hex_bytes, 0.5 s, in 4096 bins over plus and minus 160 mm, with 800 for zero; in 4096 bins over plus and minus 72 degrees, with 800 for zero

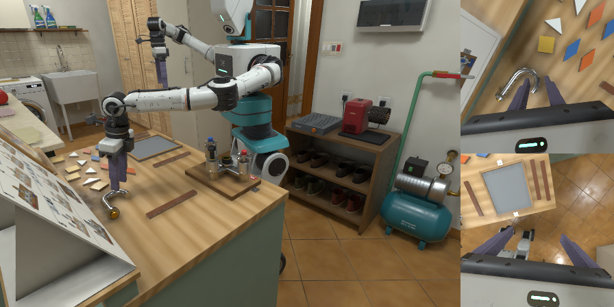R -337 221 1311, 0 100 0, -39 0 92, 128. L -367 432 721, -17 98 2, 8 0 100, 40. Base. Camera 481, -1 42 91, 100 2 0

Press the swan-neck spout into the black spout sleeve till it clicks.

8008008008008008000007AE7FD9847FD80080FB03800800800
